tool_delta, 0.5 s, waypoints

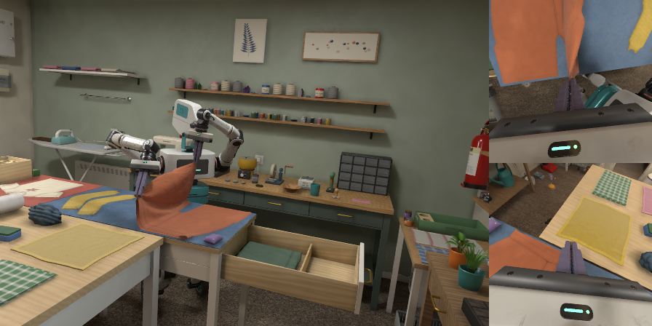R -430 426 1457, 0 70 -71, -100 0 1, 4. L -238 338 1850, -11 99 -5, -94 -8 32, 4. Base. Camera 724, 1 17 98, 100 -8 0

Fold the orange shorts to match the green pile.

R492517492498500502496 L495514501500500501497 B509500500
